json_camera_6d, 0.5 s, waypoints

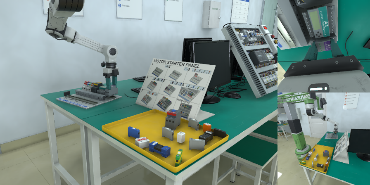R -174 -38 1408, 0 96 27, 60 -21 77, 44. Base. Camera 418, 0 -96 -26
{"arm": {"position": [-0.174, -0.038, 1.408], "rotation": [-0.798, -0.163, 0.581, 0.603, -0.210, 0.770], "gripper": 0.044}, "base": [0.000, 0.000, 0.000]}

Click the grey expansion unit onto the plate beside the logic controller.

{"arm": {"position": [-0.176, -0.032, 1.412], "rotation": [-0.793, -0.157, 0.589, 0.609, -0.208, 0.765], "gripper": 0.034}, "base": [0.000, 0.000, 0.000]}
